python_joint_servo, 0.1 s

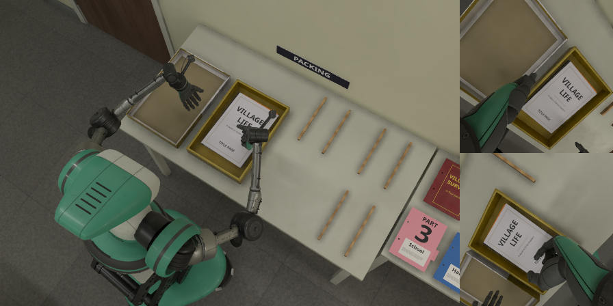R joints 57 23 -34 87 60 -97 127, 582 -62 933, 8 87 -49, 12 -50 -86, 14, tips 15 26 124, 15 68 125, 6 43 74, -10 40 66, -21 39 59. L joints 59 35 -36 85 72 -94 118, 584 127 936, 3 -87 -48, -14 -48 86, 30, tips 56 -104 75, 27 -145 95, 5 -154 102, -18 -145 98, -40 -122 85. Torso joints 231. Base. Camera 25 -600 2639, 24 28 -93, 62 -78 -7
right.servo_j([0.998, 0.406, -0.588, 1.516, 1.048, -1.691, 2.210])
right.gripper.move(0.014)
right.move_thumb(0.015, 0.026, 0.124)
right.move_index(0.015, 0.068, 0.125)
right.move_middle(0.006, 0.043, 0.074)
right.move_ring(-0.010, 0.040, 0.066)
right.move_little(-0.021, 0.039, 0.059)
left.servo_j([1.034, 0.605, -0.624, 1.475, 1.254, -1.642, 2.053])
left.gripper.move(0.030)
left.move_thumb(0.056, -0.104, 0.075)
left.move_index(0.027, -0.145, 0.095)
left.move_middle(0.005, -0.154, 0.102)
left.move_ring(-0.018, -0.145, 0.098)
left.move_little(-0.040, -0.122, 0.085)
torso.move(0.231)
base.move(0.000, 0.000, 0.000)

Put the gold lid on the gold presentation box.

right.servo_j([0.999, 0.405, -0.590, 1.516, 1.046, -1.692, 2.211])
right.gripper.move(0.015)
right.move_index(0.015, 0.067, 0.125)
right.move_middle(0.006, 0.043, 0.075)
left.servo_j([1.033, 0.607, -0.622, 1.475, 1.256, -1.642, 2.051])
base.move(0.002, 0.043, 0.015)
